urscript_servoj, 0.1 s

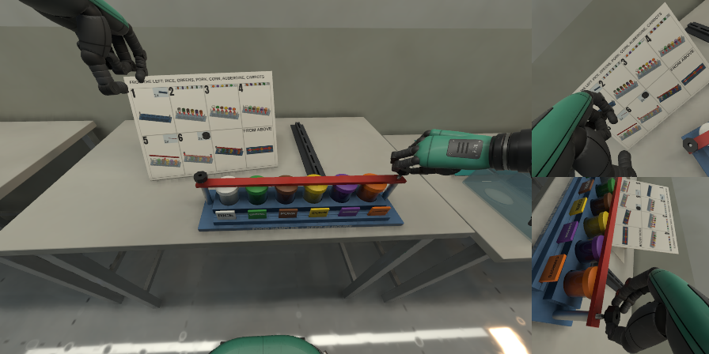R joints 122 107 -106 126 105 -45 -67, 464 -350 136, 59 -12 -80, 34 93 11, 21, tips 17 28 124, 23 65 125, 6 64 125, -10 43 56, -22 42 51. L joints 108 55 -58 113 78 -103 51, 480 200 308, 0 1 -100, -100 0 0, 25, tips 16 -19 106, 16 -74 107, 6 -43 74, -10 -41 66, -22 -39 59. Torso joints 208. Base. Head -2 34. Camera 161 -4 410, 72 -3 -70, -4 -100 1
servoj([2.1249, 1.8648, -1.8464, 2.1911, 1.8382, -0.7896, -1.1769]) # right
rq_move(199) # right
set_thumb([0.017, 0.028, 0.124]) # right
set_index([0.023, 0.065, 0.125]) # right
set_middle([0.006, 0.064, 0.125]) # right
set_ring([-0.010, 0.043, 0.056]) # right
set_little([-0.022, 0.042, 0.051]) # right
servoj([1.8814, 0.9678, -1.0075, 1.9721, 1.3645, -1.8064, 0.8969]) # left
rq_move(188) # left
set_thumb([0.016, -0.019, 0.106]) # left
set_index([0.016, -0.074, 0.107]) # left
set_middle([0.006, -0.043, 0.074]) # left
set_ring([-0.010, -0.041, 0.066]) # left
set_little([-0.022, -0.039, 0.059]) # left
set_torso([0.208])
set_base([0.000, 0.000, 0.0000])
set_head([-0.0402, 0.6019])

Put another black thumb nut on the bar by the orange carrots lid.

servoj([2.1161, 1.8639, -1.8299, 2.2077, 1.7886, -0.8003, -1.1576]) # right
rq_move(240) # right
set_thumb([0.018, 0.044, 0.119]) # right
set_index([0.022, 0.055, 0.122]) # right
set_middle([0.006, 0.059, 0.123]) # right
set_ring([-0.010, 0.043, 0.055]) # right
set_little([-0.021, 0.041, 0.052]) # right
rq_move(187) # left
set_index([0.016, -0.075, 0.108]) # left
set_ring([-0.010, -0.041, 0.065]) # left
set_little([-0.021, -0.039, 0.060]) # left
set_head([-0.0375, 0.5997])
